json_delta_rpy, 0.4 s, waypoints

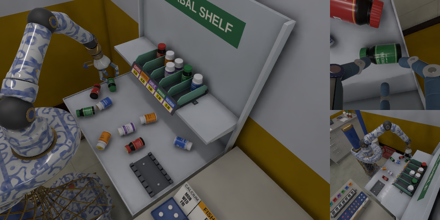R 525 334 820, 25 -11 -96, 79 60 13, 58, tips 0 -37 147, 31 18 147, -33 19 147. Base. Camera 142 -658 1728, 42 50 -76, 81 -59 5

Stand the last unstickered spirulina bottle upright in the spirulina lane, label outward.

{"arm": {"position": {"x": -11.3, "y": -10.4, "z": 2.5}, "rotation": {"roll": -0.8, "pitch": -1.7, "yaw": -37.0}, "thumb": {"thumb_x": 0.0, "thumb_y": 0.8, "thumb_z": 0.2}, "index": {"index_x": 0.3, "index_y": 0.1, "index_z": 0.1}, "middle": {"middle_x": 0.1, "middle_y": 0.0, "middle_z": 0.1}}, "base": {"forward": 0.2, "left": 0.1, "turn_left": 0.0}}
